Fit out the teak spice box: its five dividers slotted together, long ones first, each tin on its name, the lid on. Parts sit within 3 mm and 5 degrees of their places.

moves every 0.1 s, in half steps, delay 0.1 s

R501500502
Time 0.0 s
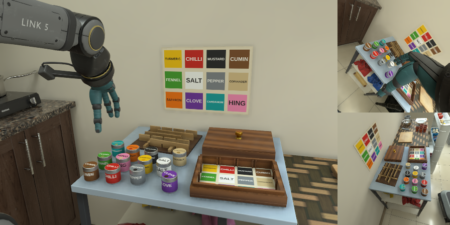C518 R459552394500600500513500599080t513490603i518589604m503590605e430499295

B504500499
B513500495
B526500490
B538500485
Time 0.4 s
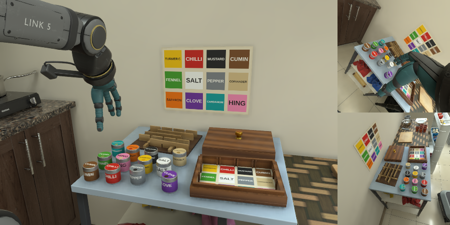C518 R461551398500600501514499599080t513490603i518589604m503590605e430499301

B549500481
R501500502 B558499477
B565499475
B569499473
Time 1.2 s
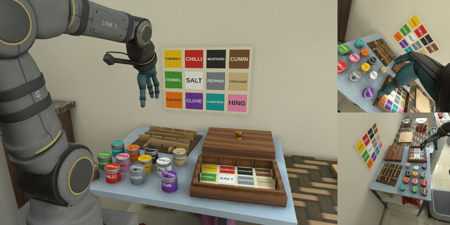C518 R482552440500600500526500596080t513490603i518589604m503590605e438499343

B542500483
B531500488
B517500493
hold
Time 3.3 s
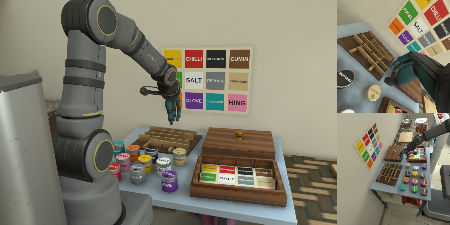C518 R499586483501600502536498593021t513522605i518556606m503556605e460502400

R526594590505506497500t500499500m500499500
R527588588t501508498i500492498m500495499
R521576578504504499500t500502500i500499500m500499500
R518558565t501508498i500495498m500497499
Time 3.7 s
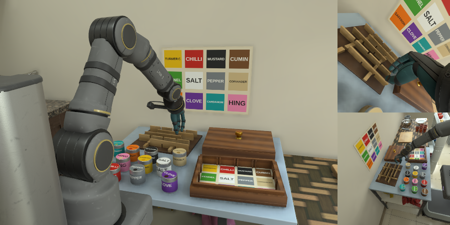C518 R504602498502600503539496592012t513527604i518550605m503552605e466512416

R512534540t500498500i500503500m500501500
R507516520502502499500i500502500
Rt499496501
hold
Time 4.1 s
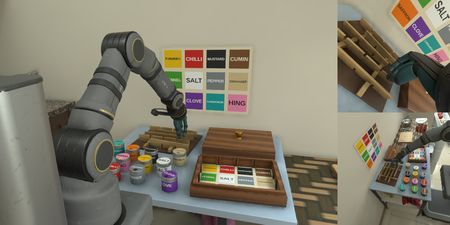C518 R505608504501600504539496592011t513528604i518551604m503552605e468516421

hold
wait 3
R502496501
hold
hold
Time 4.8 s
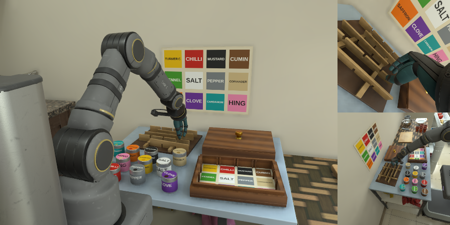C518 R505608504502600505540495592014t513526604i518552605m503553605e467517421

hold
hold
R500520500
R500538500
R500544500
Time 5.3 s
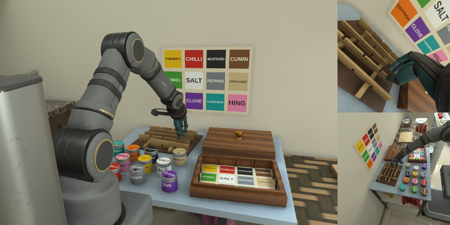C518 R505609505502600505540495592014t513526604i518552605m503553605e468517421

R502534501
hold
hold
hold
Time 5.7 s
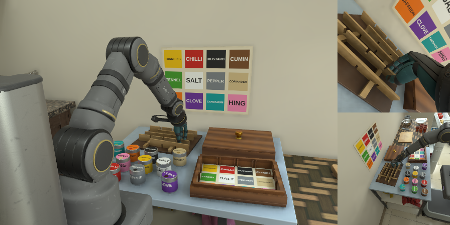C518 R505614505502600505540495592014t513526604i518552605m503553605e470519423

hold
Rt500506500i500496500m500494498
hold
Rt501507499i500495499m500494498
Rt501508498i500494498m500495498
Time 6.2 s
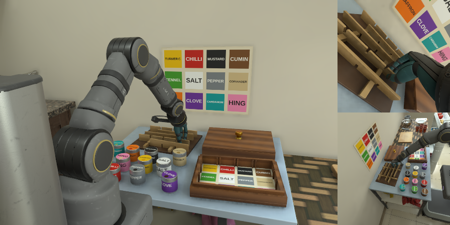C518 R506614505502600505540495592004t513531604i518548605m503547603e470519423

Rt501509498i500494498m500495498
Rt501509498i500494498m500495498
Rt501509498m501494498
Rt501512496i499494497m501494497
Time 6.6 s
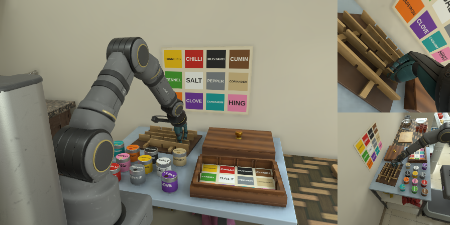C518 R506614505502600505540495592001t513532605i518546604m503546603e470519423

Rt501513495i499493497
R500500500t500514495m500494496
Rt500514494
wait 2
R502482501
R502462501
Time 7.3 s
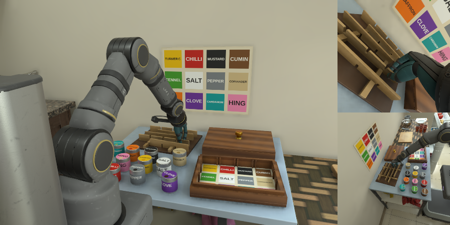C518 R505614505502600505540495592000t513533604i518545604m504545602e470519423

R502436501
R502418499500498500500
R509404490499496502500
R523402477499494504500
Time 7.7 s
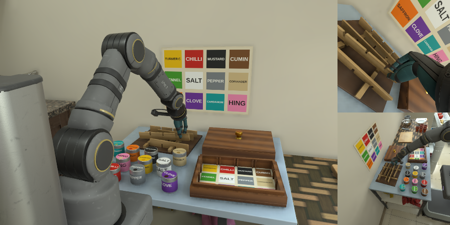C518 R506604505502600505539495592000t513532604i518545604m504545602e466514419

R548420451499494504500
R571446426497492505500
R588474407497490505500
R597488399497490505500
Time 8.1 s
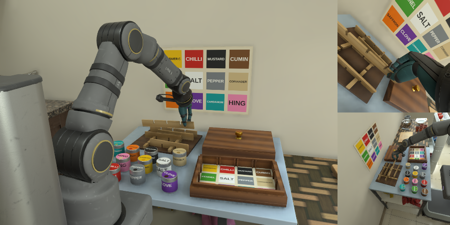C518 R513592496500600504536496593000t513532604i518545604m504545602e471509409

R599496398498490506500
R599498396498490506500
R599500396498490506500
R599500396498490506500
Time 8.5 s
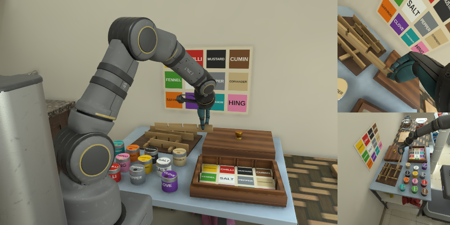C518 R527591481497600503531498595000t513532604i518545604m504545602e477509402

R598500395498490506500
R597500397498490506500
R597504397497490505500
R597512397497490505500
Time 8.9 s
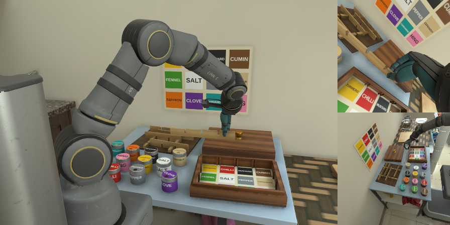C518 R543591464494600502526500597000t513532604i518545604m504545602e485511396

R594526401497490505500
R589538405497492505500
R575544420499494504500
R557542440499494504500
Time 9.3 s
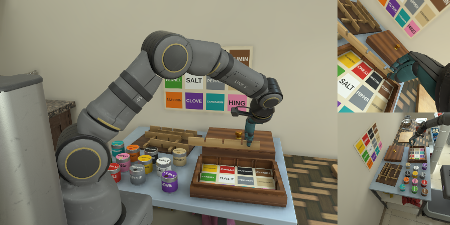C518 R559594447491600499520502598000t513532604i518545604m504545602e495518392

R534528463
hold
hold
R500500500
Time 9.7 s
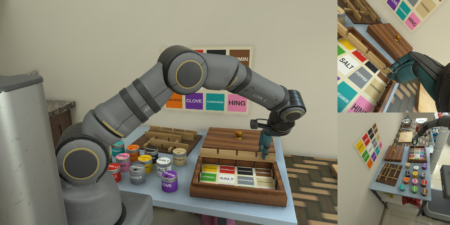C518 R566600439489599499517503598000t513532604i518545604m504545602e501524390

hold
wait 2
R501508502493504494500
R501514504488506489500
R500520506488506489500
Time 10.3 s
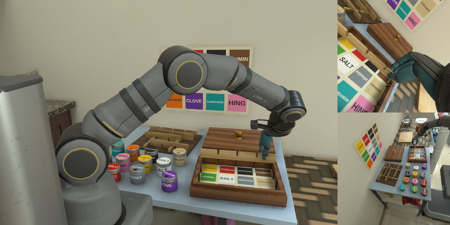C518 R567600439490599497518504598000t513532604i518545604m504545602e500524390

R499518504
R499516502
R498514501498500499500
R495512503
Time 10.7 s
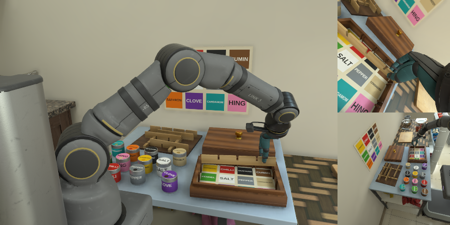C518 R567603439494600493521508598000t513532604i518545604m504545602e500523391

R493508502
R496508501499500502500
R498508501501500504500
R502510501502500507500
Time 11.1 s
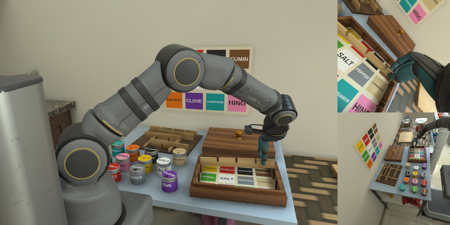C518 R566605440494600493521508598000t512532604i518545604m504545602e500524392

R502510501
R504508499501500504500
R504506499
hold
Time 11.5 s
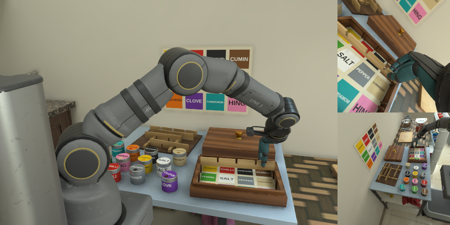C518 R566607440491599494520508598000t513532604i518545604m504545602e501525392

hold
R502500501
hold
hold
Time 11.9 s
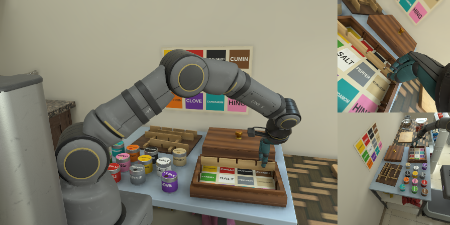C518 R567607440490599494520508598000t513532604i518545604m504545602e502526392

R502508501
R502514501
R502520501
R500522500e504510507
